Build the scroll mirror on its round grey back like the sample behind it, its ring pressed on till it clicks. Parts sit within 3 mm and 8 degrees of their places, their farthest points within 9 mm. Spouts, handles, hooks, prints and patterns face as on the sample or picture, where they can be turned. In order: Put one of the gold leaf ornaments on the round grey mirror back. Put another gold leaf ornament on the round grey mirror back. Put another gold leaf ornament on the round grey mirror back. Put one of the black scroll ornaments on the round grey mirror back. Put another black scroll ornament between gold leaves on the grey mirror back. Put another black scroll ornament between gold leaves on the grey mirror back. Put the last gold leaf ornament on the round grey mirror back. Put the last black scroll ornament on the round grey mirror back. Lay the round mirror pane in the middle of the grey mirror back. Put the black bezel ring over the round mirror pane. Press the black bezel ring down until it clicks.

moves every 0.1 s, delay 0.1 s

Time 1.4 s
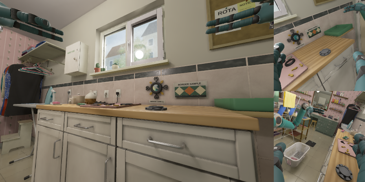C494 R559448310401507516512468594126t500425646i512574647m488574647e621511269 L435450321587508548542536417126t500575645i512426647m488426647e371514268 E506495

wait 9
R500499500 L500500500499500500500t500499500i500501500m500501500
R500496500 L502500499494500502500t500491500i500509500m500509500
R500492500 L503500498488500504500t500488500i500512500m500512500
R500485500 L505503497482499506500t500489500i500511500m500511500
R500479500 L506506496477498507500t500492500i500511500m500511500
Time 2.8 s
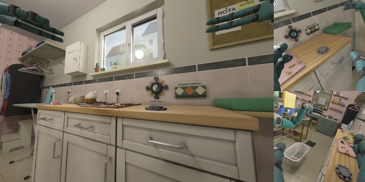C494 R559445310401507515512468594126t500425646i512574647m488574647e621508270 L436450321587517547541527413112t500565646i512436647m488436647e367506267 E506495

R500474500 L506510495473496508500t500494500i500511500m500511500
R500471500 L505515494471494510500t500494500i500511500m500511500
R500470499 L504519494471492511500t500494500i500511500m500511500
R500471499 L504522495473490511500t500493500i500511496m500511496
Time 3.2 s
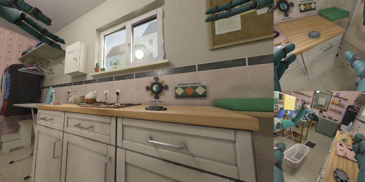C494 R559432310402508515512468594126t500425646i512574647m488574647e622497274 L438458318577551538548492413088t500556646i512451647m488451647e362488264 E506495

R500473500 L503525494474487511500t500492499i500511491m500511491
R500477500 L502527494475485512500t500492500i500513485m500513485
R500483500 L501528494476484512500t500491497i500512488m500512488
R501489500 L501529494477482512500t500491493i500504493m500504493
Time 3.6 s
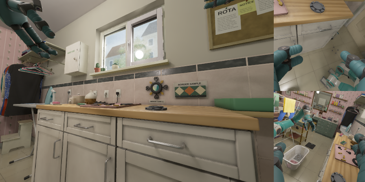C494 R559422310402508515512468594126t500425646i512574647m488574647e622487277 L439468315561574530566474430065t500548646i512466635m488466635e362475262 E506495

R500495500 L500531494478481513500t500491489i500503497m500503497
R500499500 L499531494480480514500t500488487i500502499m500502499
L498531494482478514500t500489493
L497530494484478515500t500491501i500508498m500508498
